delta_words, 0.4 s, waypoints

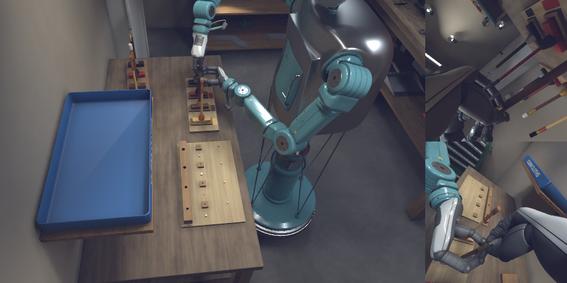R -18 858 1093, 0 100 1, -27 1 -96, 6, tips 15 36 124, 24 53 125, 6 61 125. L -23 901 1111, -99 0 16, -16 11 -98, 5, tips 12 -20 126, 20 -39 113, 5 -41 113. Base. Camera 1104, 3 77 63, 100 -4 0

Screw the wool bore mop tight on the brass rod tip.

R right 1 down 1 cw 26 close 6t502514495i498492497m499489495 L right 1 near 1 tipaway 0 close 5t502478496i499507493m498508494 B500500500
